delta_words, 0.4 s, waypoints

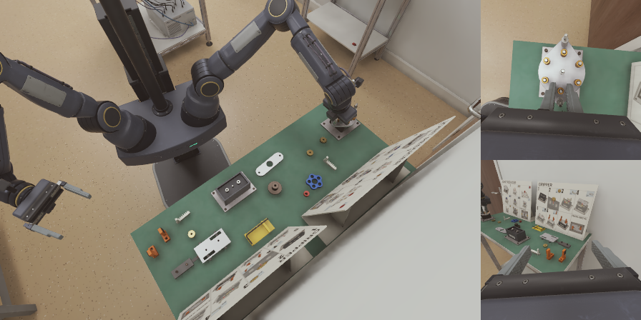R -485 676 189, 92 20 -33, -31 -11 -94, 110. L 334 817 583, 30 93 22, 60 0 -80, 18. Base. Camera 890, -4 89 45, 100 4 0

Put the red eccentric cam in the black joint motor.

R right 0 L left 1 up 21 away 1 tipaway 0
